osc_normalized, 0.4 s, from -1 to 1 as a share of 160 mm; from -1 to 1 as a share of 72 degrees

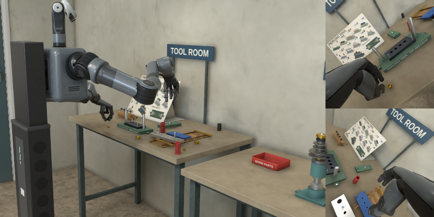R 591 -189 1031, 1 0 -100, 90 44 1, 69, tips 17 4 124, 27 89 125, 6 89 125, -13 40 66. L 439 223 856, 5 -1 -100, -100 0 -5, 6, tips 17 -37 121, 25 -59 123, 6 -61 122, -13 -40 65. Base. Camera -741 -1735 1393, 63 75 -20, 77 -64 1

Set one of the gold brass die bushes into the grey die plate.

[0.017, -0.097, -0.090, -0.001, 0.000, 0.022, -0.42, 0.000, 0.000, 0.000, 0.000, 0.000, 0.000, 0.000, 0.000, 0.000, 0.000, 0.000, 0.000, 0.000, 0.000, 0.000, 0.000, 0.000, 0.000, 0.61, -0.003, 0.062, 0.019, 0.002, -0.036, 0.011, 0.000, -0.023, 0.013, 0.000, 0.000, 0.012, 0.000, 0.000, 0.000]
